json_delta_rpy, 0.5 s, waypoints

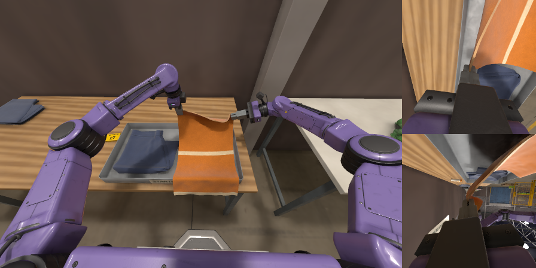R 647 -150 192, 9 92 -38, -98 0 -21, 3. L 650 121 212, 20 -8 -98, -98 0 -20, 3. Base. Camera 128 2 645, 66 2 -75, 3 -100 0

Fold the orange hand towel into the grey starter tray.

{"right": {"position": {"x": -3.8, "y": -0.1, "z": -58.1}, "rotation": {"roll": -3.0, "pitch": 0.2, "yaw": -0.4}, "grip": 0.00}, "left": {"position": {"x": -4.2, "y": 0.0, "z": -58.5}, "rotation": {"roll": 0.0, "pitch": -0.1, "yaw": 0.0}, "grip": 0.00}}
